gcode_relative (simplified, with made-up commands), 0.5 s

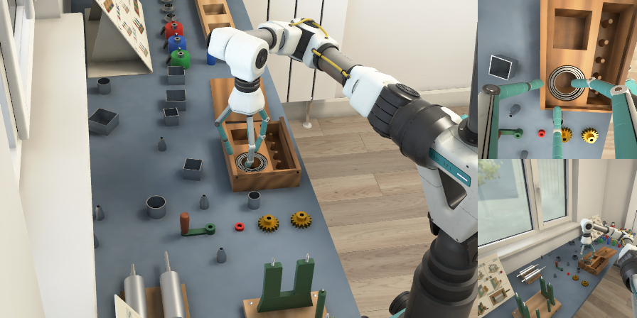R 345 -434 82, 0 1 -100, -62 78 1, 58, tips 0 -35 199, 31 18 199, -30 17 199. Base. Camera 1200 736 1287, -45 -62 -64, -83 56 3

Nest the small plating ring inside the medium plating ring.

G91 G1 X116.2 Y-4.5 Z-4.1 A-0.4 B0.0 C-17.6 S57.7
